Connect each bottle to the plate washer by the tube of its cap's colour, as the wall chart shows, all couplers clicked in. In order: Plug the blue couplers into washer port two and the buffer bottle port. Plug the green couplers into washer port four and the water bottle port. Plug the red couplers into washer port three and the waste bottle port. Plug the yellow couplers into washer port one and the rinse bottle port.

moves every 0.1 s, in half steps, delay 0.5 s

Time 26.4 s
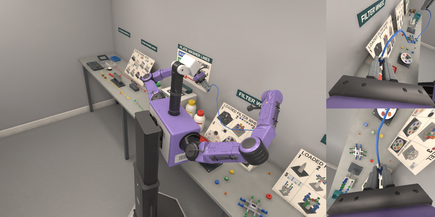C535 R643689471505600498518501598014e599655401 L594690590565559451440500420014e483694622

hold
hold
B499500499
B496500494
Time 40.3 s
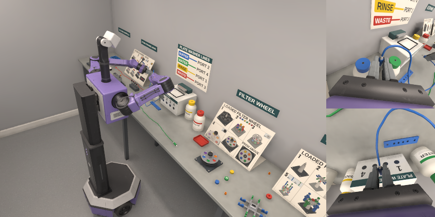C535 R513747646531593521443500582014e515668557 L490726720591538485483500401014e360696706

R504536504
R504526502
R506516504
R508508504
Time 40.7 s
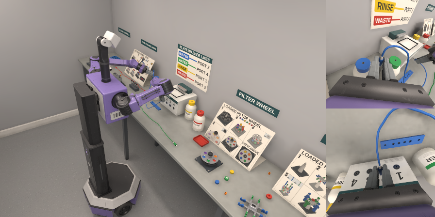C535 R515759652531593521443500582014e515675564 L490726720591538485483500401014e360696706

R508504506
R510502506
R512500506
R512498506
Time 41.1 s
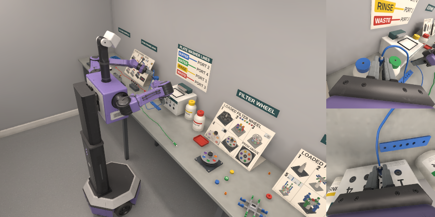C535 R516765653531593522442500582014e515680566 L490726720591538485483500401014e360696706

hold
hold
hold
R508500504
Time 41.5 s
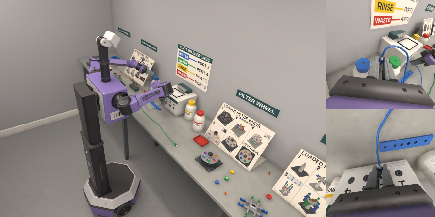C535 R517766654531593522442500582014e515681567 L490726720591538485483500401014e360696706

hold
hold
R508500504
hold
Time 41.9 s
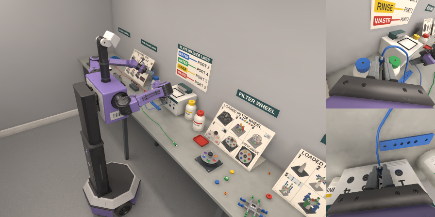C535 R518766654530593521442500582014e515681567 L490726720591538485483500401014e360696706

hold
R512500506502500496500
R516500509
R520500511
R524498513504500496500
R526498515
R527498517
R531498519504502494500
R535500519
hold
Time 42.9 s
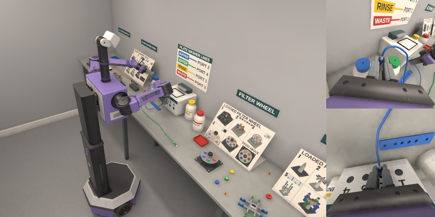C535 R519766655531593521442500582014e515681568 L490726720591538485483500401014e360696706

R533500519506500492500
hold
hold
R520498511504500496500
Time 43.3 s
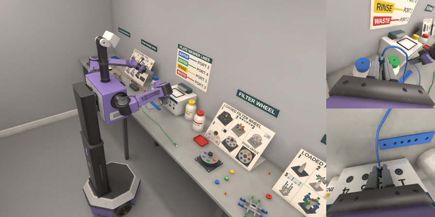C535 R519766655530593521442500582014e515682568 L489726720591538485483500401014e360696706

R512498506502500496500
R502498500500500498500
R494500496500500500500
R492500494
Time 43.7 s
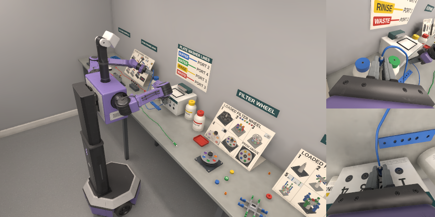C535 R520766655531593522442500582014e515682568 L489726720591538485483500401014e360696706

hold
R492498494498500502500
hold
R492498494498500502500
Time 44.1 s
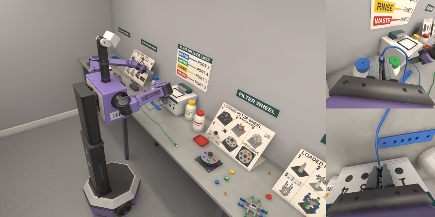C535 R520766655531593521442500582014e515682568 L490726720591538485483500401014e360696706

hold
hold
R498498498500500500500
hold
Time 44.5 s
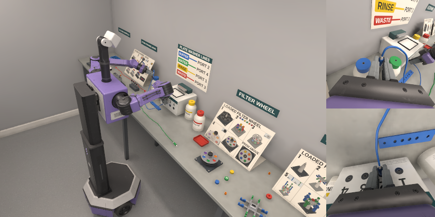C535 R520766655531593522442500582014e515681568 L490727721591538485483500401014e360696706

hold
hold
R498498498
hold
hold
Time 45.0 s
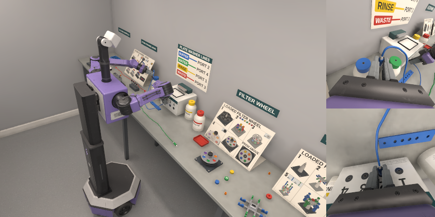C535 R520766655531593522442500582014e515681568 L490727721591538485483500401014e360696706

hold
R500498498
hold
hold
hold
R500500498500500500516
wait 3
R498498500 L500500502
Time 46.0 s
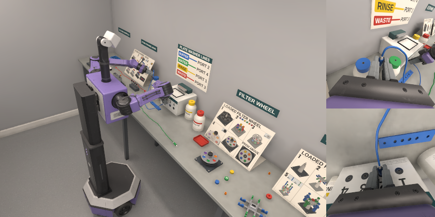C535 R520766655531593522442500582014e515681568 L490726720591538485483500401014e360696706

R494486498 L508502512
R490470496 L515502524500500498500
R490446492 L525504543
R490428490 L532506555
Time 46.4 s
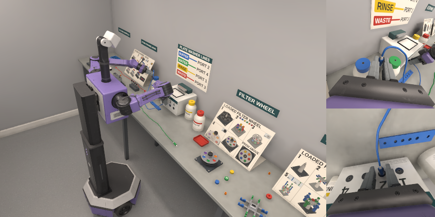C535 R520766655531593522442500582030e515681568 L490726720591538485483500401014e360696706

R491410480 L534508559
R487398468 L532510553
R483392457 L523516539
R480390449 L513522522
R480398451 L506524510
